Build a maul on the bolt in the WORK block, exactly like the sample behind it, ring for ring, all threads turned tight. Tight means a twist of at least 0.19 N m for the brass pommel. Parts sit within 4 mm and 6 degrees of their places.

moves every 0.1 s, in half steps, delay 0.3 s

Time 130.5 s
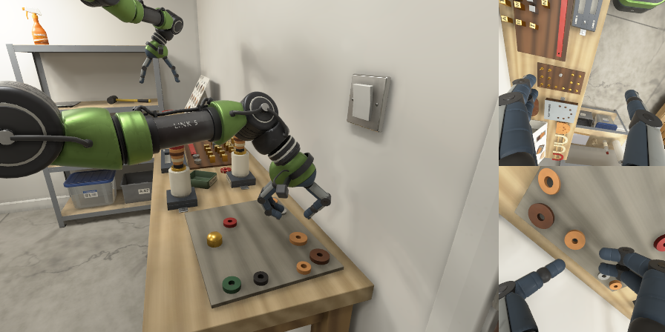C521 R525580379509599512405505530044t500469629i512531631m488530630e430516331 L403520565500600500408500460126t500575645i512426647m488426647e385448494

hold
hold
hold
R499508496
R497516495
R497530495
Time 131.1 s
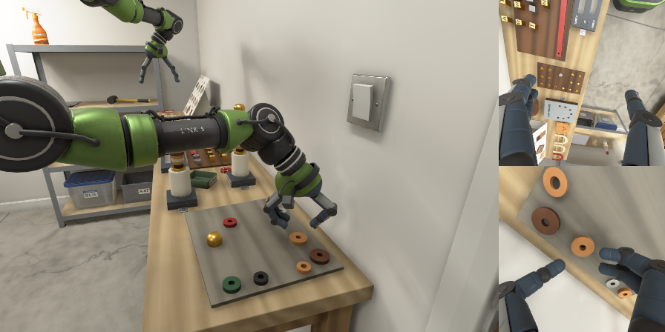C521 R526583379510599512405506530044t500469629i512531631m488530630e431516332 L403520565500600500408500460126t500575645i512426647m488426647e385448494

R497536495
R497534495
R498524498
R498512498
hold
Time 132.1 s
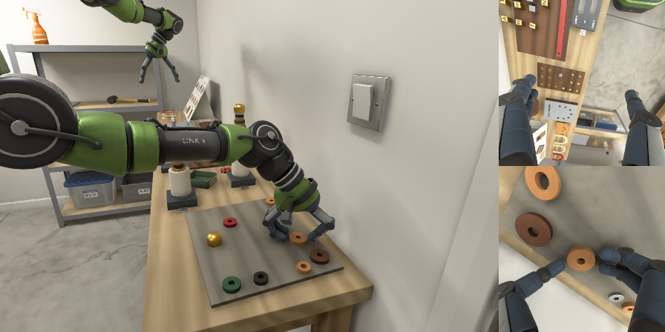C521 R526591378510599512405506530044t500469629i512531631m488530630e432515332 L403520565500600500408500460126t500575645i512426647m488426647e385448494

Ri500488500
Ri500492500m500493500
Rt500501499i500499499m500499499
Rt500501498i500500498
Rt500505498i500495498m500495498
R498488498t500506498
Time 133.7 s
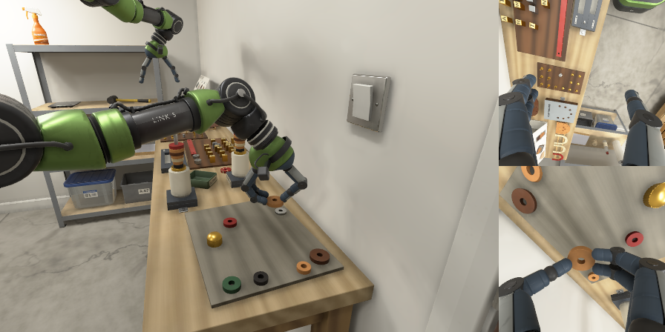C521 R509569389509599513401507514026t500478629i512521631m488521631e420521329 L403520565500600500408500460126t500575645i512426647m488426647e385448494

R410416554502474502500
R410416554502474500500
R410418554500474500500
R410418554500474500500
R410418554500474502500
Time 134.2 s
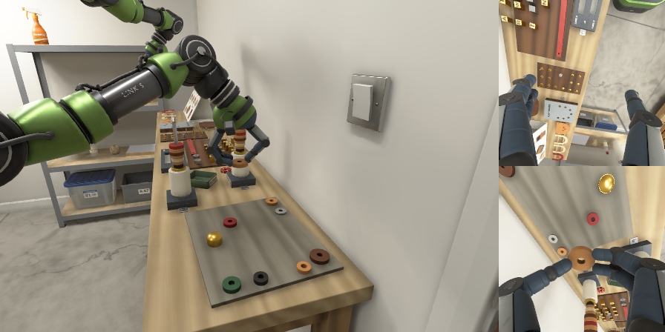C521 R488549403506599515400507493026t500478629i512521631m488521631e413522331 L403520565500600500408500460126t500575645i512426647m488426647e385448494

R408422556500474502500
R405428558500474502500
R401444561500478502500
R399462561
R408480554502492500500
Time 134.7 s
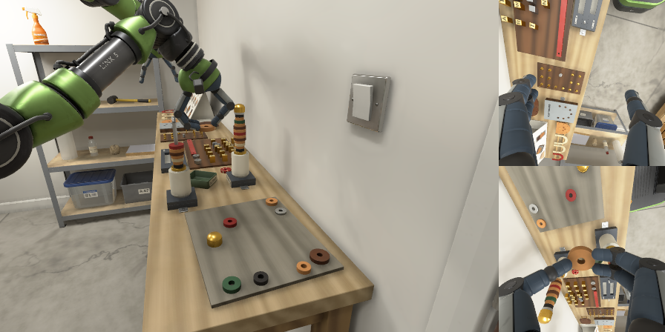C521 R470533415503599515403507475026t500478629i512521631m488521631e411521337 L403520565500600500408500460126t500575645i512426647m488426647e385448494

R423494544
R452504526
R476508511
R494508501
hold
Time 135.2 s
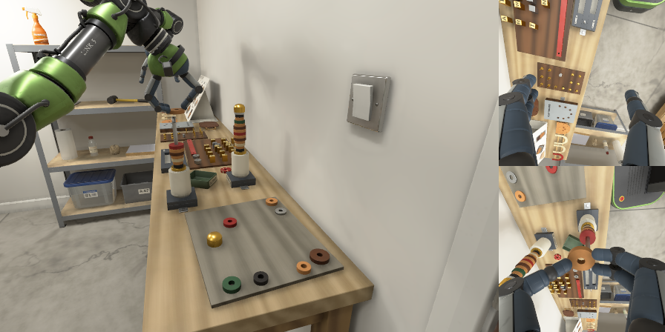C521 R452529426502599515405507469026t500478629i512521631m488521631e406520343 L403520565500600500408500460126t500575645i512426647m488426647e385448494

hold
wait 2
R499500496
R499504496
R499510496
R498512498
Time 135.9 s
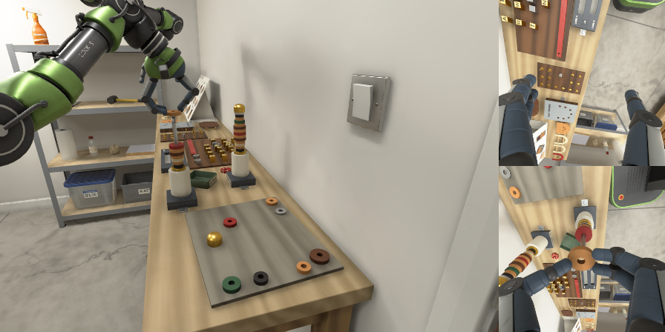C521 R451530427502599516405507469026t500478629i512521631m488521631e406520342 L403520565500600500408500460126t500575645i512426647m488426647e385448494

R498510498
hold
hold
hold
R499508496
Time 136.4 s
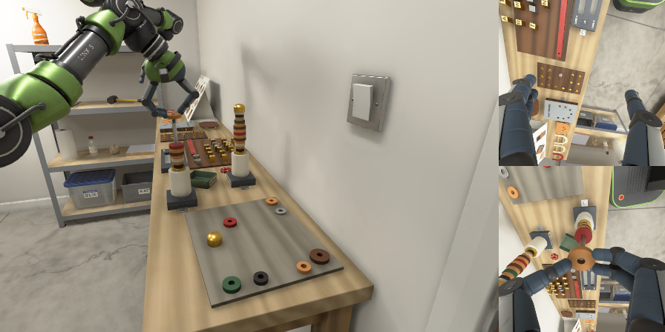C521 R451533427502599516405507469026t500478629i512521631m488521631e405520341 L403520565500600500408500460126t500575645i512426647m488426647e385448494

R499520496
R499542496
R500558498
R499568496
R499564496
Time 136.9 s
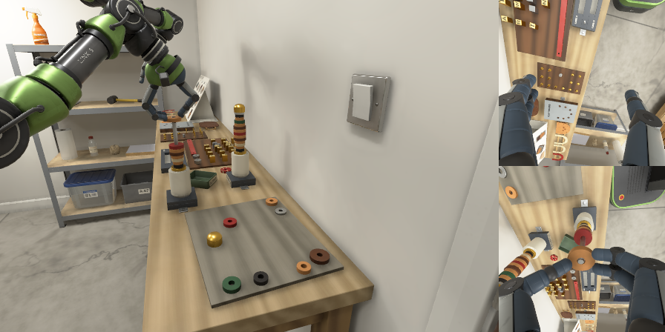C521 R451537427502599516405507469026t500478629i512521631m488521631e405521340 L403520565500600500408500460126t500575645i512426647m488426647e385448494

R499550496500500500500
R498536498
R498520498
R498508498
hold
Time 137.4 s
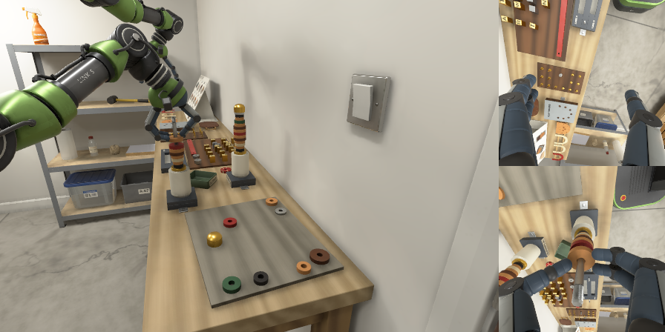C521 R451549427502599515405506469026t500478629i512521631m488521631e403522336 L403520565500600500408500460126t500575645i512426647m488426647e385448494

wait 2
Rt500509495i500494497m500493497
Rt500503498i500498499m500498499
Rt500499500i500501500m500501500
Rt500497500i500502500m500502500
Rt500496500i500504500m500504500
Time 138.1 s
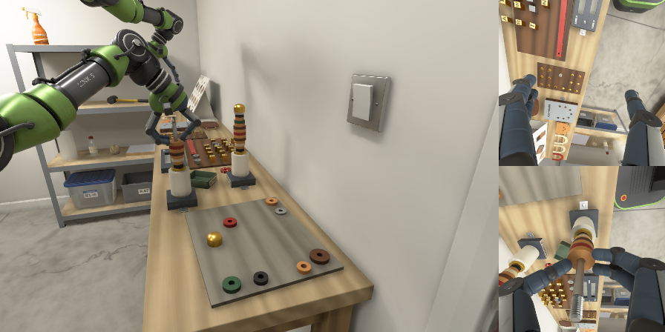C521 R451550427502599515405506469026t500478629i512521631m488521631e403523336 L403520565500600500408500460126t500575645i512426647m488426647e385448494

Rt500495500i500505500m500505500
Rt500493500i500507500m500508500
Rm500506500
hold
hold
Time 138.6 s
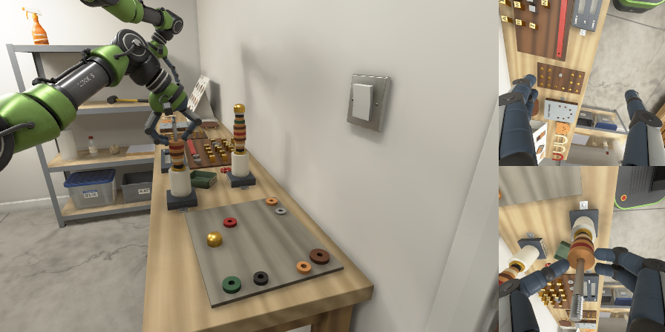C521 R451550427502599515405506469036t500473629i512526631m488526631e403523336 L403520565500600500408500460126t500575645i512426647m488426647e385448494

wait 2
R501496496
R501488490
R505480478
R517482450
R533490422500502500500
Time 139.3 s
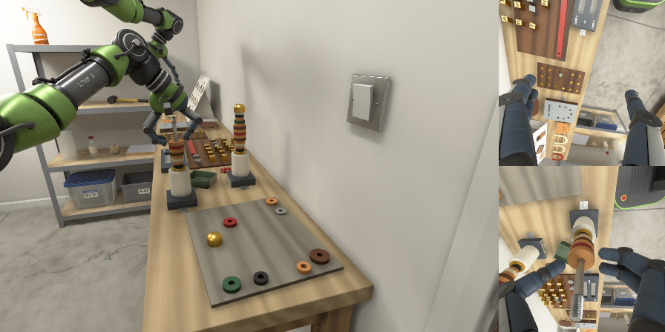C521 R451549427502599515405506469044t500469629i512530631m488530631e403523336 L403520565500600500408500460126t500575645i512426647m488426647e385448494

R555506407500512500500
R577518406500522500500
R594530414500532500500
R601538423500536500500
R604542429500536500500
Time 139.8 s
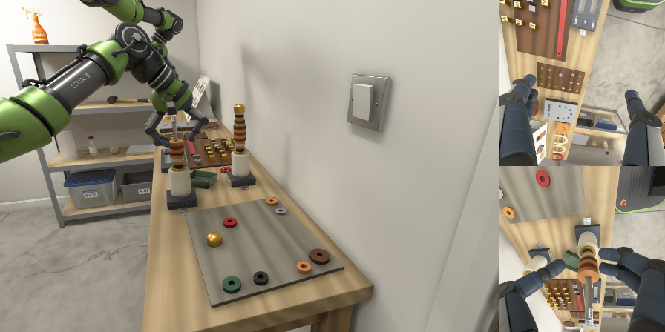C521 R462549410503599516403506477044t500469629i512530631m488530631e403525327 L403519565500600500408500460126t500575645i512426647m488426647e385448494

R606544430498536500500
R607542428498538498500
R607542428500538498500
R607542428500538498500
R607542428500538498500
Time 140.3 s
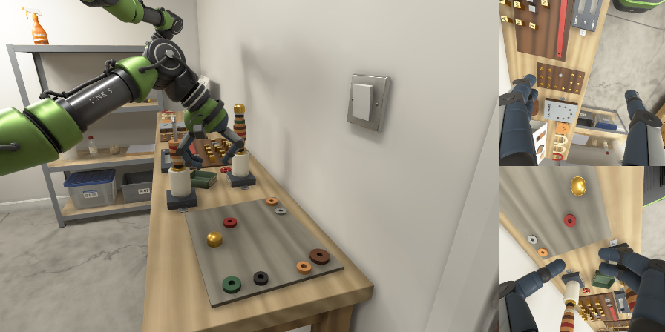C521 R483558396506599514400506501044t500469629i512530631m488530631e407525325 L403520565500600500408500460126t500575645i512426647m488426647e385448494

R606542430500538500500
R606542430500538500500
R606542430500538498500
R607542428498538498500
R605542427498536498500
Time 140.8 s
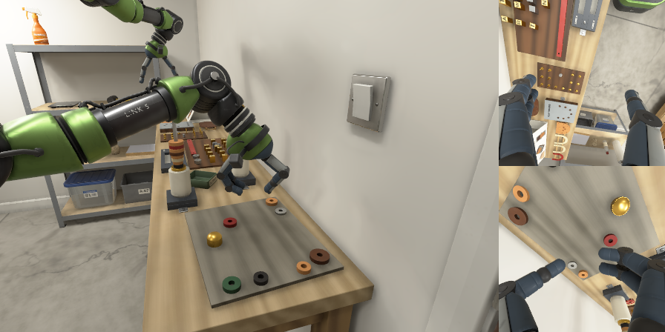C521 R509568380509599512405505532044t500469629i512530631m488530631e417522326 L403520565500600500408500460126t500575645i512426647m488426647e385448494

R600542431500534498500
R582546443500526498500
R562546456500516500500
R536540475500508500500
R516528486
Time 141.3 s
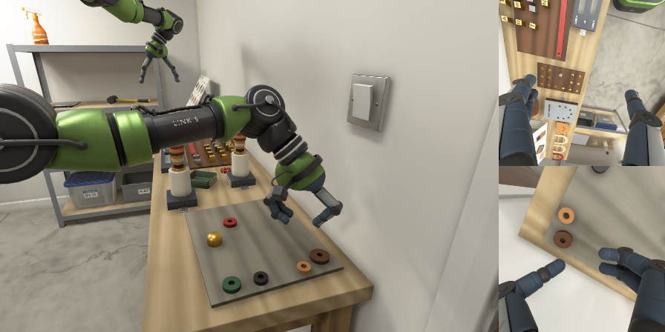C521 R529577367512599509415506553044t500469629i512530631m488530631e431516329 L403520565500600500408500460126t500575645i512426647m488426647e385448494

hold
hold
hold
hold
R498500498
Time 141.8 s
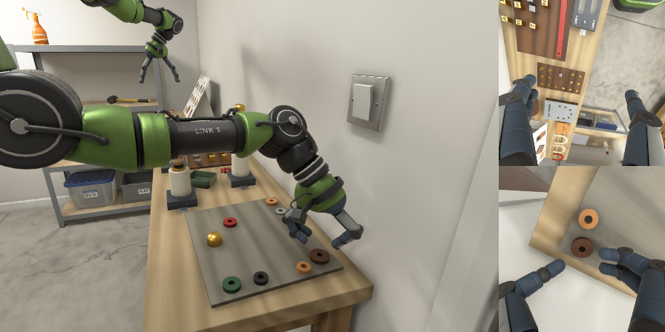C521 R534583364513599509417506556044t500469629i512530631m488530631e436514330 L403520565500600500408500460126t500575645i512426647m488426647e385448494

hold
R498504498
R498510498
R498522498
R500534498
R498538498
R498530498
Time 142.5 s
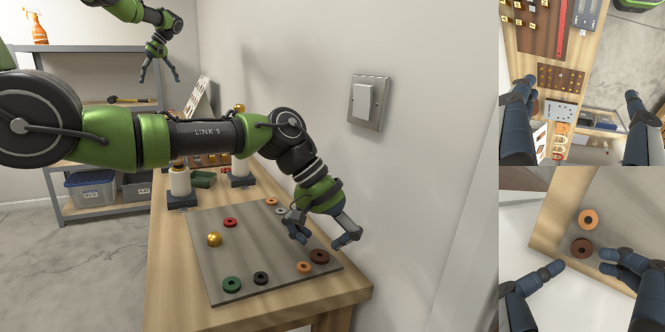C521 R534584364513599509417506556044t500469629i512530631m488530631e437513330 L403520565500600500408500460126t500575645i512426647m488426647e385448494

R498518498
R498508498
hold
hold
Rt500504501i500496500m500495500
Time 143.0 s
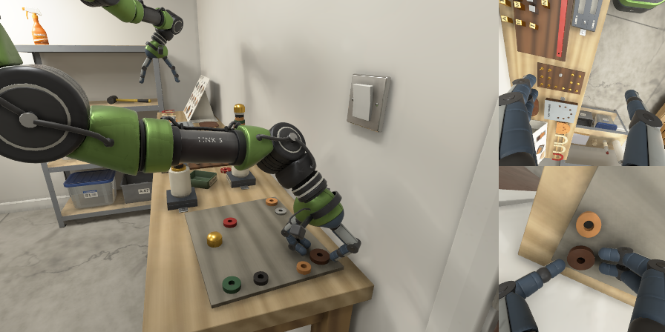C521 R534591364512599509417506556044t500469629i512530631m488530631e438512331 L403520565500600500408500460126t500575645i512426647m488426647e385448494

Rt500512501i500488500m500487500
Rt500512500i500488500
Rt500501499i500499499m500499499
Rt500503497i500498498m500499498
Rt500501498
R498498498t500504499i500497499m500497499
